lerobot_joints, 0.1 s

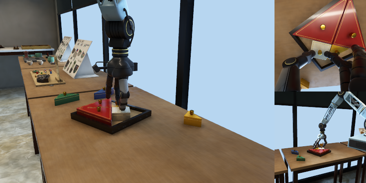R joints 16 49 15 106 -23 29 -45, 704 -50 76, 0 1 -100, 50 86 1, 27, tips 0 -28 175, 30 105 171, 0 23 178, -30 107 171. Torso joints 616. Camera 121 -668 346, 71 65 -26, 68 -74 0
{"j1.pos": 16.3, "j2.pos": 48.5, "j3.pos": 15.2, "j4.pos": 105.5, "j5.pos": -23.1, "j6.pos": 28.8, "j7.pos": -45.3, "grip.pos": 18, "thumb_x.pos": 0.0, "thumb_y.pos": -27.6, "thumb_z.pos": 175.4, "index_x.pos": 30.3, "index_y.pos": 104.7, "index_z.pos": 171.5, "middle_x.pos": 0.0, "middle_y.pos": 22.7, "middle_z.pos": 177.7, "ring_x.pos": -30.3, "ring_y.pos": 107.0, "ring_z.pos": 170.6, "t1.pos": 616.4}

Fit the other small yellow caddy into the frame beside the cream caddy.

{"j1.pos": 17.9, "j2.pos": 47.7, "j3.pos": 16.3, "j4.pos": 104.2, "j5.pos": -22.7, "j6.pos": 31.2, "j7.pos": -47.3, "grip.pos": 23, "thumb_x.pos": 0.0, "thumb_y.pos": -29.9, "thumb_z.pos": 175.4, "index_x.pos": 30.3, "index_y.pos": 120.7, "index_z.pos": 160.5, "middle_x.pos": 0.0, "middle_y.pos": 27.2, "middle_z.pos": 177.7, "ring_x.pos": -30.3, "ring_y.pos": 122.0, "ring_z.pos": 159.6, "t1.pos": 616.4}
